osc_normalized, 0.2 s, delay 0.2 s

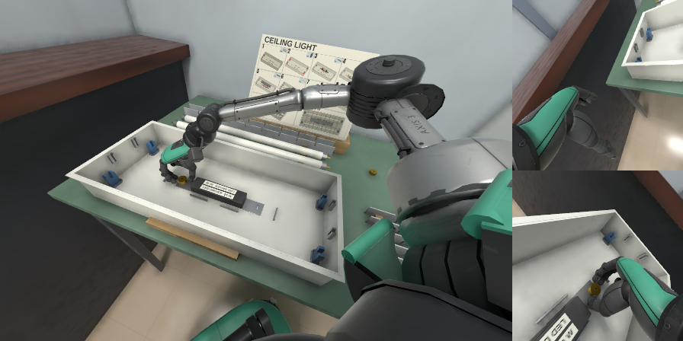R 535 -64 26, -1 -1 -100, 50 87 -1, 32, tips 15 24 124, 23 70 126, 6 71 125, -10 40 66, -21 39 60. L 460 285 142, 0 0 -100, -100 0 0, 96, tips 15 12 123, 21 -106 124, 4 -106 125, -13 -107 122, -28 -104 102. Base. Head -32 37. Camera 151 -46 427, 56 -42 -72, -52 -85 9

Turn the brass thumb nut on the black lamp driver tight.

[-0.001, -0.002, 0.001, 0.000, 0.010, 0.584, 0.33, 0.000, 0.000, 0.000, 0.000, 0.000, 0.000, 0.000, 0.000, 0.000, 0.000, 0.000, 0.000, 0.000, 0.000, 0.000, 0.000, 0.000, 0.000, 0.000, 0.000, 0.000, -1.00, 0.000, 0.000, 0.000, 0.000, 0.000, 0.000, 0.000, 0.000, 0.000, 0.000, 0.000, 0.000, 0.000, 0.000, 0.000, 0.000, 0.000, 0.000, 0.000, 0.000]
